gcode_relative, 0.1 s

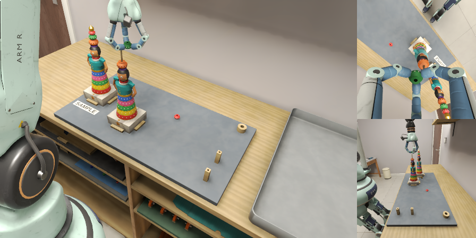R 436 130 321, 1 -1 -100, -28 96 -1, 22, tips 0 -20 132, 16 9 131, -16 9 131. Base. Camera -107 -354 678, 66 35 -67, 52 -85 7

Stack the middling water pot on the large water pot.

G91 G1 X-1.5 Y6.0 Z-0.8 A0.0 B0.0 C0.0 S6.7
